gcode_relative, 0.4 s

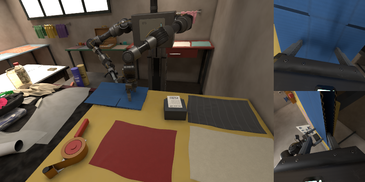R 440 -253 852, 72 60 -35, -42 -2 -91, 51. L 567 -56 823, 0 -1 -100, -100 -5 0, 110. Base. Camera 1287 268 1366, -78 -31 -54, -32 94 -8

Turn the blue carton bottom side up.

T1 G91 G1 X6.4 Y0.0 Z5.6 A0.0 B0.0 C0.0 S50.4
T2 G91 G1 X0.0 Y0.0 Z0.0 A0.0 B0.0 C0.0 S109.9
